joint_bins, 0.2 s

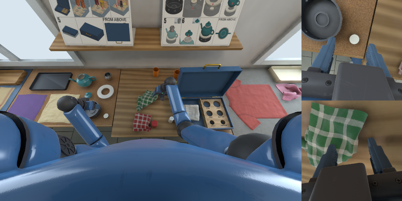R joints -11 16 80 18 -87 12, 545 -55 54, 9 33 -94, 2 -95 -33, 60. L joints 36 -6 132 12 -109 -30, 382 381 189, 34 0 -94, 0 -100 0, 61. Torso joints 744. Base. Head 0 63. Camera 94 0 849, 45 0 -89, 0 -100 0

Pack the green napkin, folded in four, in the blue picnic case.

129 127 137 125 121 129 168 128 128 128 128 128 128 165 128 128 128 128 128 128
